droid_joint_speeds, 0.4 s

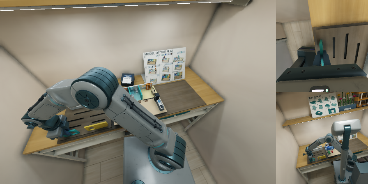R joints -60 39 21 88 -16 55 -14, 213 548 63, 0 0 -100, 98 18 0, 8. Torso joints 496. Base. Camera 1 144 644, 65 -6 -76, -9 -100 0

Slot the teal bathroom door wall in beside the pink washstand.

[0.03, -0.11, 0.03, -0.03, 0.04, 0.13, -0.04, 0.94, 0.000, 0.000, 0.000, 0.000]
